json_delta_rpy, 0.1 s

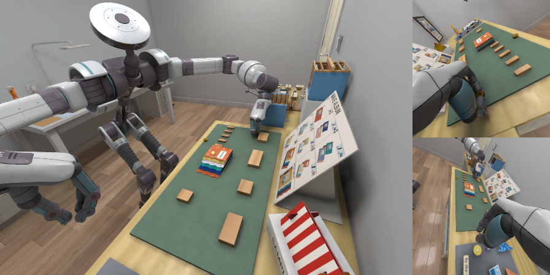R 697 -532 224, -1 0 -100, 34 94 -1, 4, tips 22 46 153, 29 71 155, 6 70 154. L 733 240 7, 0 0 -100, -24 97 0, 5, tips 24 -39 133, 27 -75 134, 9 -54 81. Camera 1048 -542 506, -54 65 -53, 80 60 -7

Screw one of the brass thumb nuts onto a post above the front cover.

{"right": {"grip": 0.03}, "left": {"position": {"x": 0.0, "y": 0.0, "z": 2.5}, "grip": 0.00, "middle": {"middle_x": 0.0, "middle_y": -0.5, "middle_z": -0.9}}}
